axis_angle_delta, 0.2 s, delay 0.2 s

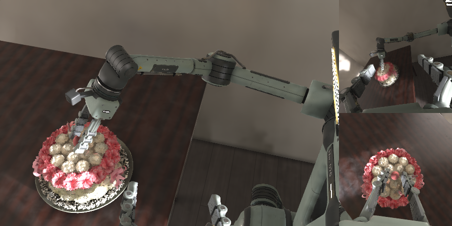R 721 42 160, 43 33 -84, 62 -78 1, 36. L 426 249 380, 29 -92 -28, -94 -22 -25, 116. Camera 362 520 871, 17 -65 -74, -97 -25 0

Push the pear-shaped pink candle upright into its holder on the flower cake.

right position: -1.0 -0.7 3.0
left position: 0.0 0.0 0.0
